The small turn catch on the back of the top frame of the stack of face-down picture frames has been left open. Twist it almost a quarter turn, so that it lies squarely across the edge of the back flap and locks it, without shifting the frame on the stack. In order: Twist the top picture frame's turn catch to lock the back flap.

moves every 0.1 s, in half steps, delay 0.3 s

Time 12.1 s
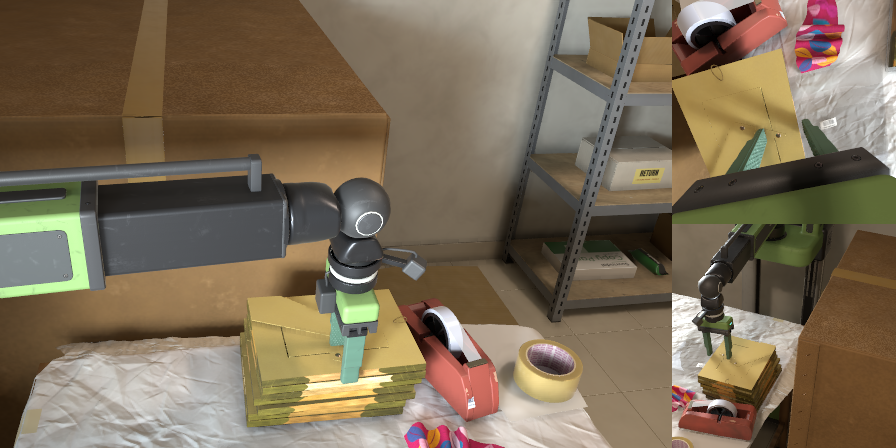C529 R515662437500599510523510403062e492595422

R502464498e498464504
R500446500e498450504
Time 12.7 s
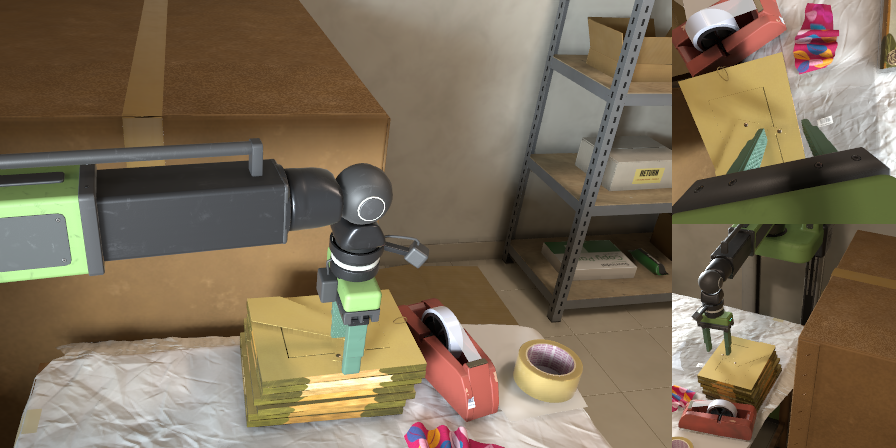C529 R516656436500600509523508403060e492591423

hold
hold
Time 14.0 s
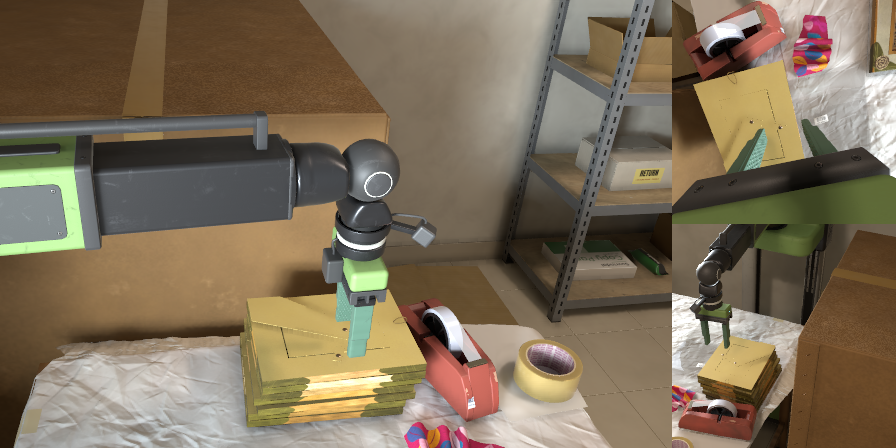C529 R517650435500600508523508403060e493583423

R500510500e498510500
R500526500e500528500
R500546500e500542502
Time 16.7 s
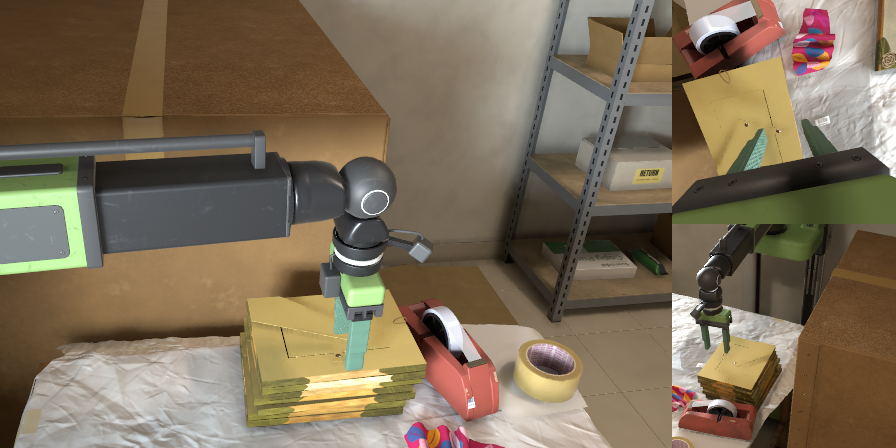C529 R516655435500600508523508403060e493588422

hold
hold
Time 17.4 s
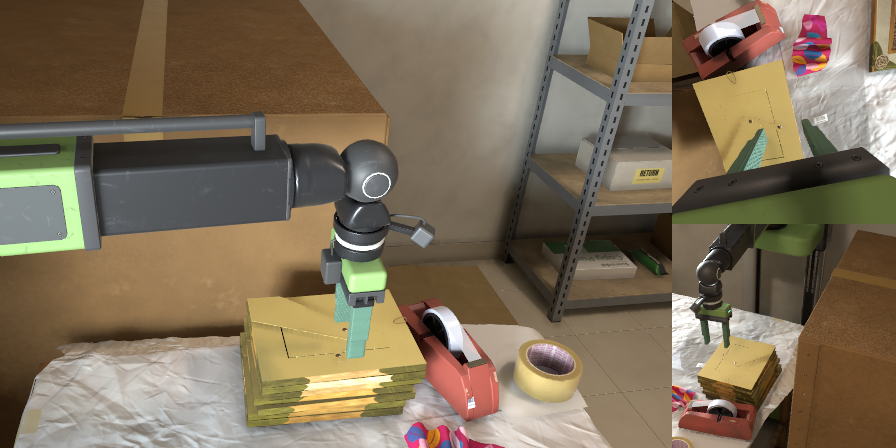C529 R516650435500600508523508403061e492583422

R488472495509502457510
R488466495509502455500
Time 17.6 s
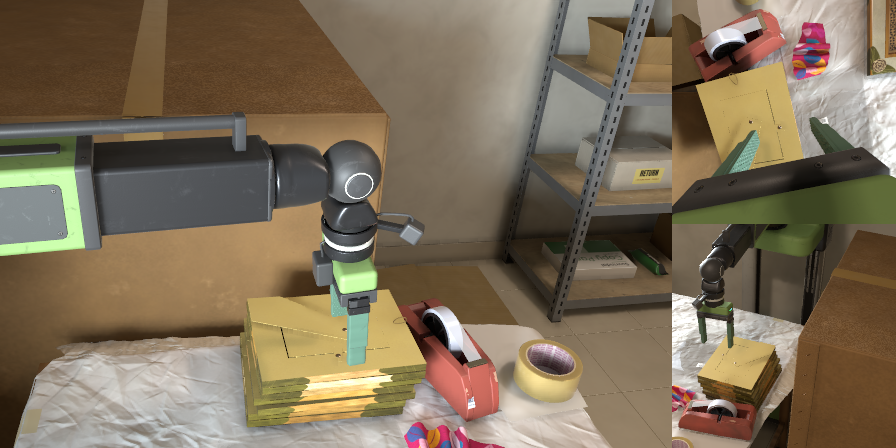C529 R516649435509599510524508403086e486583421

R487460493507502457500
R489460493507502461500
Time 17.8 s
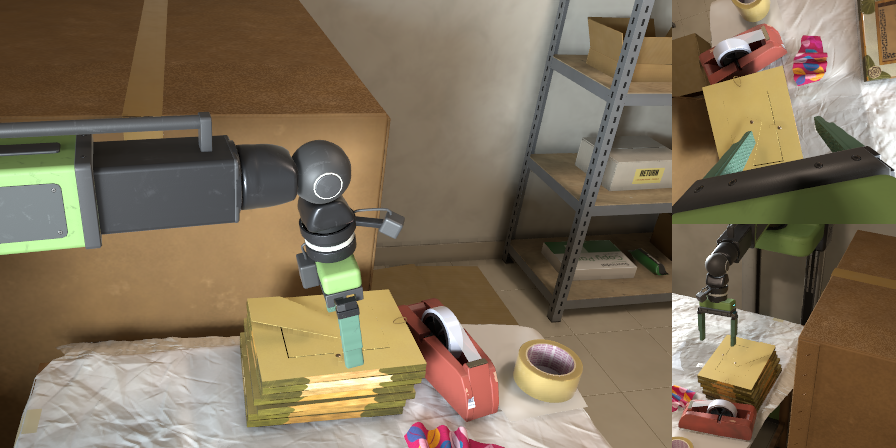C529 R515648434521597512524507403101e477583419

R492464495506502468500
R496476496
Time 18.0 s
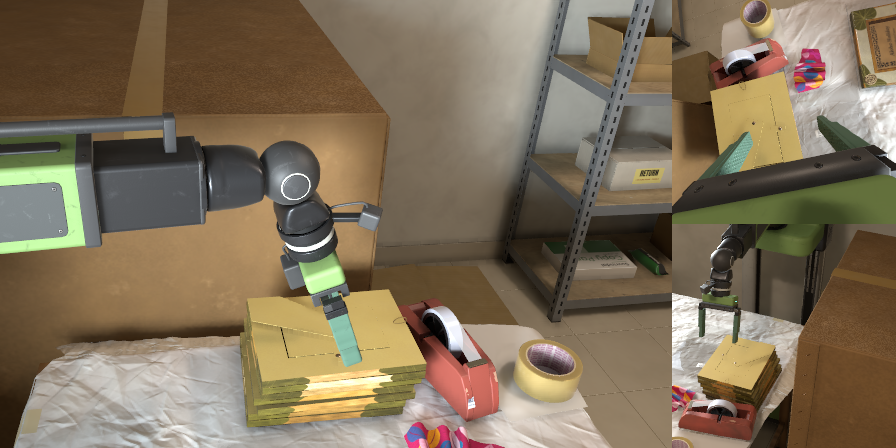C529 R514645434533593515524506403110e468583416

R498488500501500490500
hold
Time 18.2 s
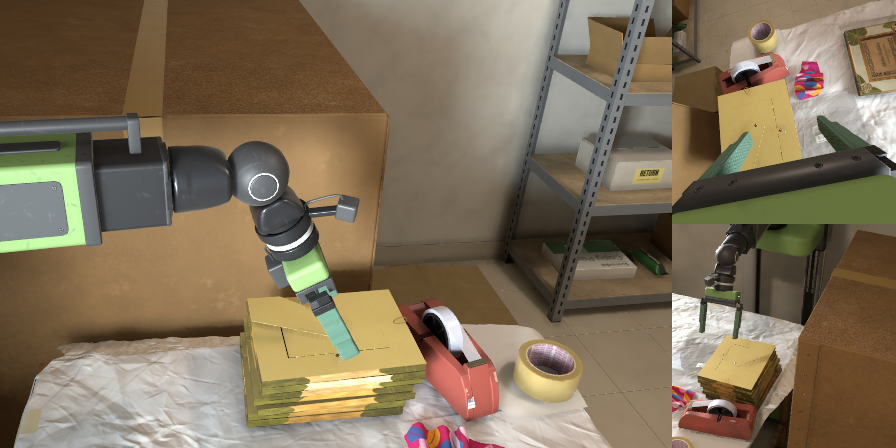C529 R513642433544588516525506403110e459583415

hold
hold
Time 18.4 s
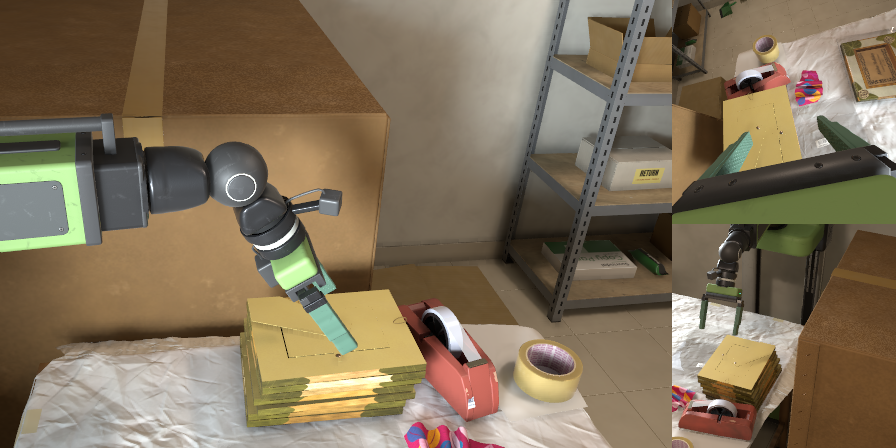C529 R512640433550585517524505403110e455583413

hold
hold
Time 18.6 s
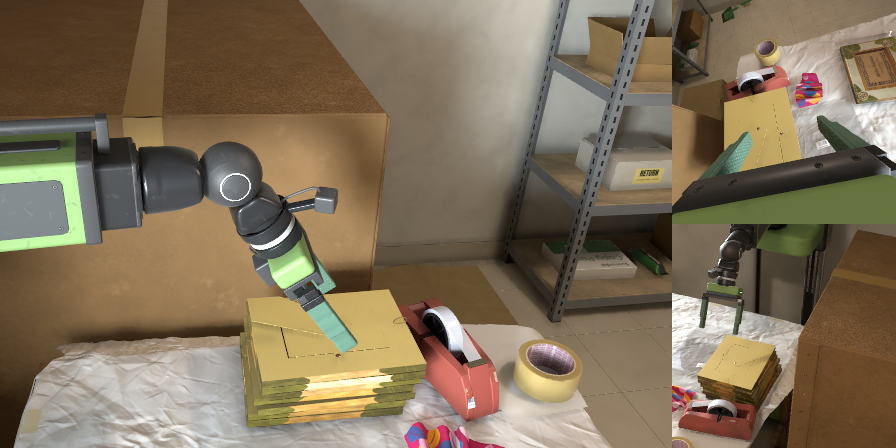C529 R512639433552584517525505403110e454583413

hold
hold
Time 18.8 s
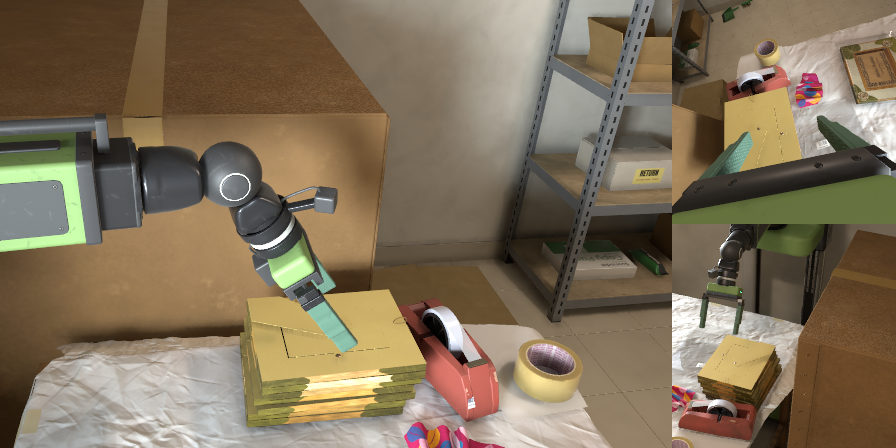C529 R512639433552584518525505403110e454583413

hold
hold
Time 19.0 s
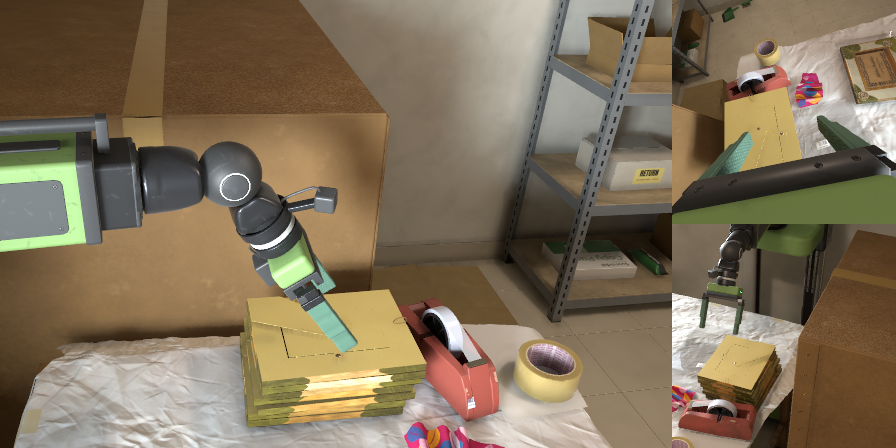C529 R512639433552584518525505403110e454583413

hold
hold
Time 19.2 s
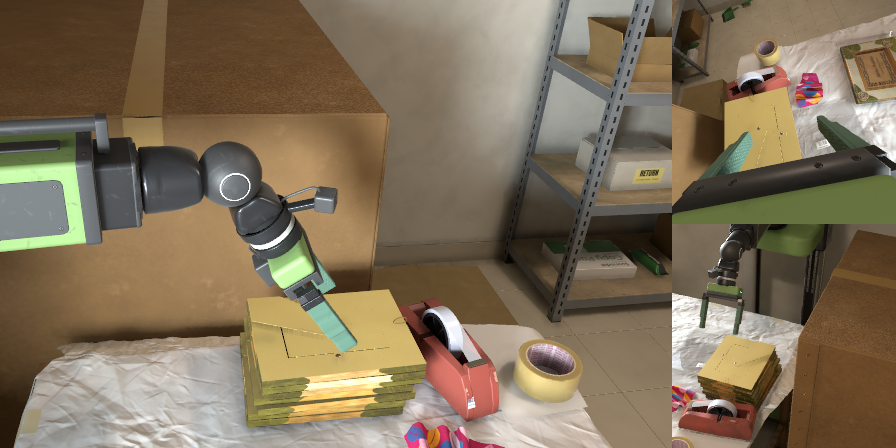C529 R512639433552584518525505403110e454583413

done
